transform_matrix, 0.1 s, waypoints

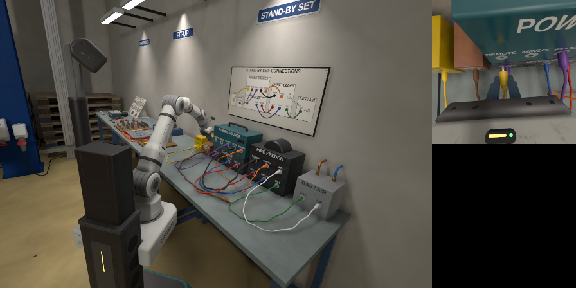R 748 -124 176, 38 -30 -88, -61 -79 1, 17. Base. Camera -637 -457 616, 93 19 -31, 23 -97 7
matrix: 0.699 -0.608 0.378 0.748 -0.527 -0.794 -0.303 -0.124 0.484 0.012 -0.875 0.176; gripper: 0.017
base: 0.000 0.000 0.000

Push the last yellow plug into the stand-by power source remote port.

matrix: 0.695 -0.612 0.378 0.755 -0.531 -0.791 -0.305 -0.129 0.485 0.011 -0.874 0.176; gripper: 0.000
